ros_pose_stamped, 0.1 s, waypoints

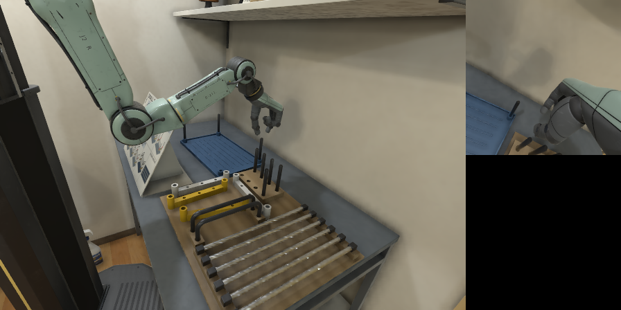R 594 232 205, 1 11 -99, 94 33 5, 13, tips 19 34 149, 21 80 150, 8 52 90, -14 49 80. Base. Camera 365 -568 524, 13 88 -46, 99 -12 5
pose: {position: {x: 0.5945, y: 0.2323, z: 0.2055}, orientation: {x: -0.576, y: -0.815, z: -0.048, w: 0.027}}
gripper: {position: 0.0131}
thumb: {thumb_x: 0.0194, thumb_y: 0.0337, thumb_z: 0.1487}
index: {index_x: 0.0206, index_y: 0.0795, index_z: 0.1504}
middle: {middle_x: 0.0081, middle_y: 0.0522, middle_z: 0.0897}
ring: {ring_x: -0.0138, ring_y: 0.0486, ring_z: 0.0796}
base: {forward: 0.0000, left: 0.0000, turn_left: 0.000}

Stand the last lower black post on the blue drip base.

pose: {position: {x: 0.5892, y: 0.1825, z: 0.2105}, orientation: {x: -0.620, y: -0.783, z: -0.046, w: 0.026}}
gripper: {position: 0.0130}
thumb: {thumb_x: 0.0191, thumb_y: 0.0325, thumb_z: 0.1487}
index: {index_x: 0.0202, index_y: 0.0792, index_z: 0.1503}
middle: {middle_x: 0.0081, middle_y: 0.0524, middle_z: 0.0890}
ring: {ring_x: -0.0138, ring_y: 0.0486, ring_z: 0.0797}
base: {forward: 0.0002, left: 0.0000, turn_left: 0.000}
